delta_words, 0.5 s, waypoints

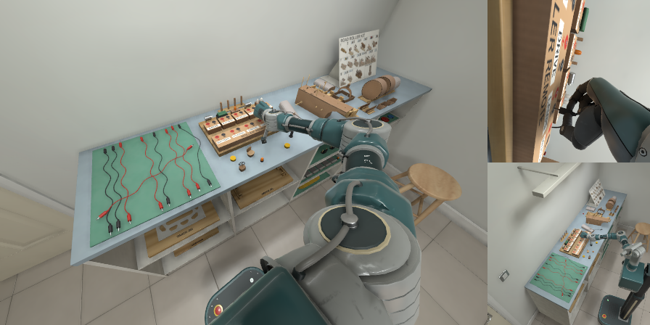R 116 516 736, 44 49 75, -85 -5 53, 1, tips 18 34 106, 19 56 108, 6 45 65, -10 42 57, -22 41 53. Base. Head -36 52. Camera 1397, 0 79 62, 100 0 0

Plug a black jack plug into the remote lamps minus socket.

R right 1 down 1 tipaway 0 close 1t501504498i501496498m500500499r500501500l500501499 B500500500 E500500
